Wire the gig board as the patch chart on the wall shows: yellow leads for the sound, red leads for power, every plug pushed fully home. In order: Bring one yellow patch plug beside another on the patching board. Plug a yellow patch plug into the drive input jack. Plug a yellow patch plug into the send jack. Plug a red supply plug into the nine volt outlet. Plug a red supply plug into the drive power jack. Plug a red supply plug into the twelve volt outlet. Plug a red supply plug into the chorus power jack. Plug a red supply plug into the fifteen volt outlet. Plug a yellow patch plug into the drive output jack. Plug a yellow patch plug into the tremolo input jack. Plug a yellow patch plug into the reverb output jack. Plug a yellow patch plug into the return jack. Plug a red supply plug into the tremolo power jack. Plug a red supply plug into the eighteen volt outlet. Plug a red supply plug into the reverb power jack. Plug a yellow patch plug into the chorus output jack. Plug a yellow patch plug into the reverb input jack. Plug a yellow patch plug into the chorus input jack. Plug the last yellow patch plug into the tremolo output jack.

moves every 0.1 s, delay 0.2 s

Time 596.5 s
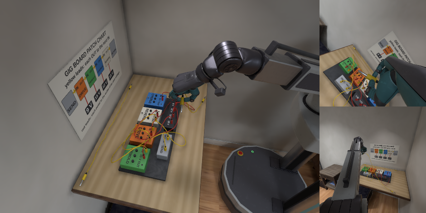C546 R519619379501598518400500506000t519536603i519560605m507532570r492529564l483531556e569576378

R514473528507497500500
R514469533508497499500
R513468536509497499500t500504498i501493496
R510468537510497500500t501506497i502492495
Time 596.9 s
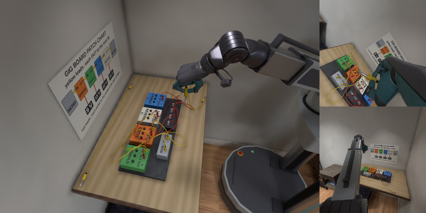C546 R524610388500597526400499502000t518536603i519560605m507532570r492529564l483531556e575568384

R506468538510496500500t501507496i502491494
R502469538510496500500t500508496i502490494
R499470539510496500500t500507496i501491495
R496475542510497500500t500508495i502490494
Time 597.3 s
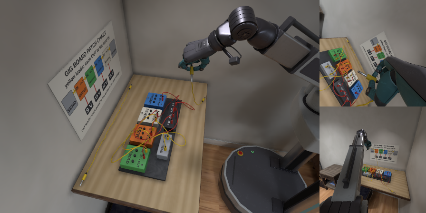C546 R527596404498592538400499497000t519536603i519559604m507532570r492529564l483531556e578559393

R493485545510497500500t500510495i502489494
R489493547510496501500t501511494i503488493
R484499547510495501500
R480502546509496501500
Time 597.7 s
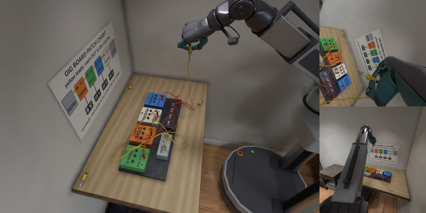C546 R525587422495586551400500491000t518536604i519559604m507532570r492529564l483531556e576554404

R477503545508496501500
R476504544508496501500
R475506543509496502500
R476510542510496502500
